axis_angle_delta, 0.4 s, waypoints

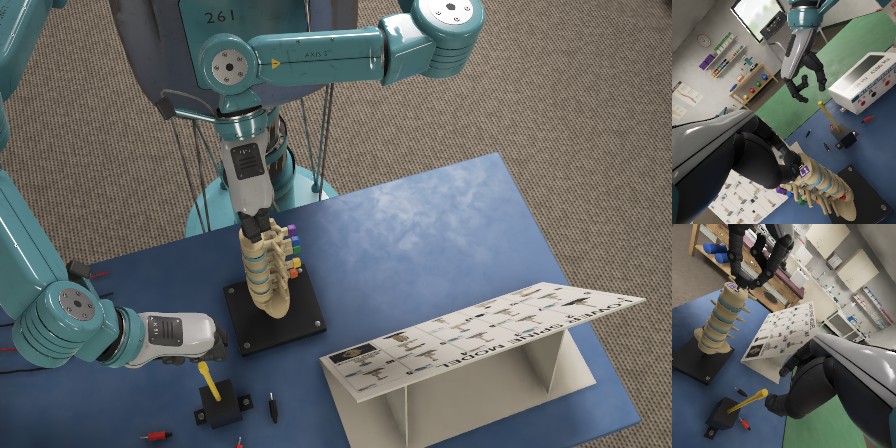R 592 -204 274, 1 4 -100, 18 98 4, 20, tips 15 23 124, 15 71 126, 6 43 74. L 452 -90 316, 6 -2 -100, -100 0 -6, 7, tips 15 -32 124, 16 -63 125, 7 -45 63. Base. Camera 921 -142 1151, -45 17 -87, 32 95 1

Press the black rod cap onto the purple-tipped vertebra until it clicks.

right position: 0.0 0.0 0.0; thumb: 0.0 0.0 0.0; index: 0.0 -0.1 0.0; middle: 0.0 0.0 0.1
left position: -0.1 -0.1 -0.8; rotation: -0.57 -0.82 -0.06 0.5; gripper: 0.0; thumb: 0.0 -0.6 -0.1; index: 0.1 0.6 -0.2; middle: 0.0 0.0 0.0
base: 0.0 0.0 0.0
